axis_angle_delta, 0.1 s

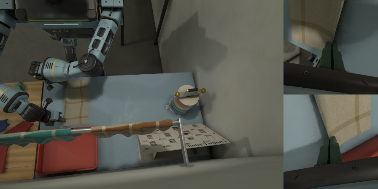R 561 -79 27, 1 43 -90, 1 90 43, 2. L 323 -80 26, 0 42 -91, -1 -91 -42, 2. Base. Camera 832 252 1106, -35 13 -93, 9 99 10

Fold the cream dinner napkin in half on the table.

right position: 0.0 0.0 0.0; gripper: 1.2
left position: 0.0 0.0 0.0; rotation: 0.59 0.32 0.74 0.1; gripper: 1.2
base: 0.0 0.0 0.0
